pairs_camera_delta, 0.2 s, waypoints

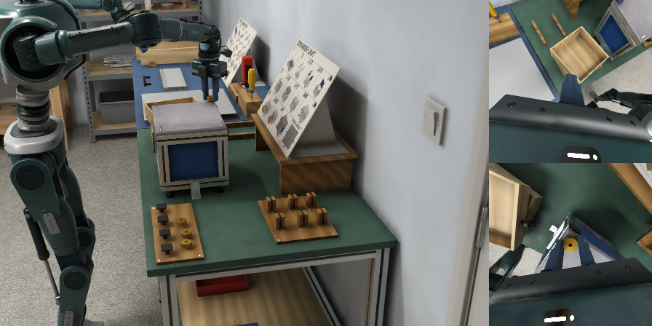R -112 -220 1941, 2 91 41, 86 20 -47, 27. L -380 -430 2200, 57 82 1, -49 36 -80, 0. Base. Camera 1641, -2 -91 -41

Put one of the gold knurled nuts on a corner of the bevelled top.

R: position x=+0 y=+1 z=+0 rotation rx=+0.4 ry=+27.0 rz=+12.0 grip=-27 | L: position x=+0 y=+0 z=+0 grip=+1 | base forward=+0 left=+0 turn_left=+0.0
